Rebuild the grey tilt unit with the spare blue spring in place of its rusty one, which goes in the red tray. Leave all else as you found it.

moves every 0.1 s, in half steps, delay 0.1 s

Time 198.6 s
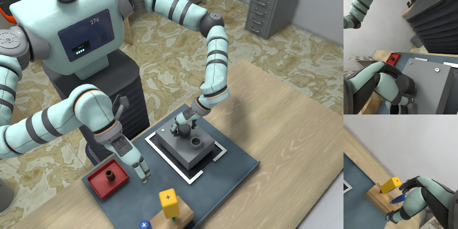C552 R465645321502600500567498425062t512502605i518577606m503577605e377622328 L496684376501600501590499543050t513492605i518429605m503429606e524631455

L498496502500394502500
L495496503498396502500
L495496503498398500500
L498496502498396500500
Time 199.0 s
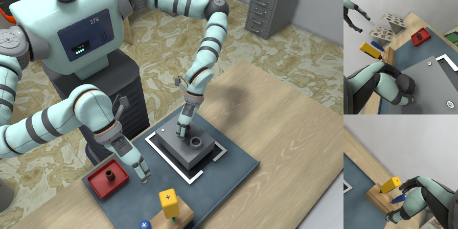C552 R465645321502600500567498425062t512502605i518577606m503577605e377622328 L496684376500600502531498595050t513492605i517429605m503429606e528624465

L500496500498394500500
L500496498498392500500
L500498500498390498500
L498496500500394498500t500497500i500503500m500504500
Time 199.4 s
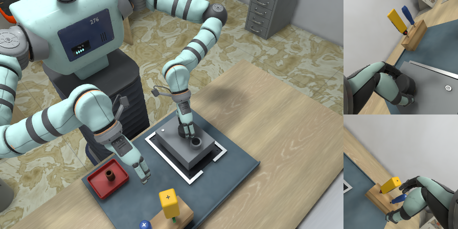C552 R465645321502600500567498425062t512502605i518577606m503577605e377622328 L496684376498600500452499588050t513492605i517429605m503429606e526629459

L498496500500410498500t500495500i500505500m500505500
L500496502501432496500m500505500
L500496502503462497500t500495500i501505500m500506500
Lt500500499i500501500m500501500
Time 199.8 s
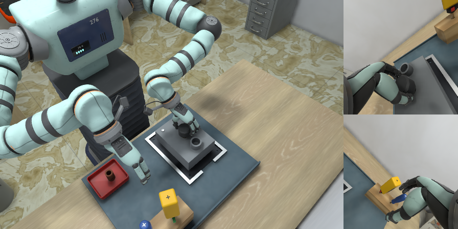C552 R465645321502600500567498425062t512502605i518577606m503577605e377622328 L496684376499600499408500539043t513489605i517433606m503433606e519631445

L500496502500498500500t501495499i500503499m500501499
Lt502488499i500507499m500502499
L500498502500510500500t502483498i500510499m500505499
L500498502500550500500i500509499
